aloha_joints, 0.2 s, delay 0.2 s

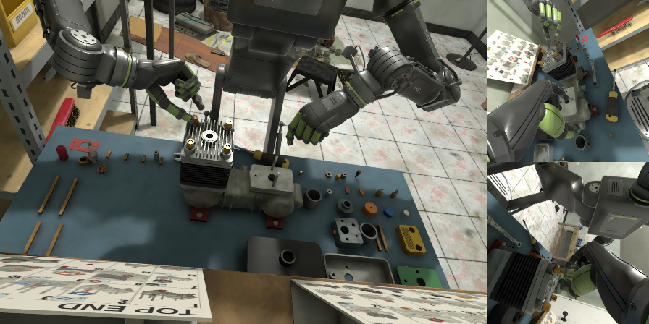R joints 49 63 -54 98 138 -82 -153, 393 -185 237, 30 79 -54, -92 39 5, 15, tips 15 26 124, 15 67 125, 7 43 74, -10 40 66, -21 39 60. L joints 40 40 -46 124 67 -77 -8, 370 72 182, 0 0 -100, -31 95 0, 39, tips 15 -10 124, 15 -84 125, 7 -43 74, -10 -40 66, -21 -39 60. Torso joints 454. Base. Camera 891 -154 662, -66 13 -74, -1 98 18
[0.705, 0.701, -0.811, 2.164, 1.172, -1.345, -0.136, 0.41, 0.015, -0.010, 0.124, 0.015, -0.084, 0.125, 0.007, -0.043, 0.074, -0.010, -0.040, 0.066, -0.021, -0.039, 0.060, 0.852, 1.101, -0.947, 1.703, 2.416, -1.432, -2.667, 0.15, 0.015, 0.026, 0.124, 0.015, 0.067, 0.125, 0.007, 0.043, 0.074, -0.010, 0.040, 0.066, -0.021, 0.039, 0.060, 0.454, 0.000, 0.000, 0.000]

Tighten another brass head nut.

[0.704, 0.701, -0.810, 2.164, 1.172, -1.344, -0.137, 0.41, 0.015, -0.009, 0.125, 0.015, -0.084, 0.125, 0.007, -0.043, 0.074, -0.010, -0.040, 0.065, -0.021, -0.039, 0.060, 0.873, 1.091, -0.982, 1.743, 2.411, -1.367, -2.636, 0.11, 0.015, 0.031, 0.123, 0.015, 0.063, 0.124, 0.007, 0.044, 0.074, -0.010, 0.040, 0.066, -0.021, 0.039, 0.060, 0.454, 0.000, 0.000, 0.000]
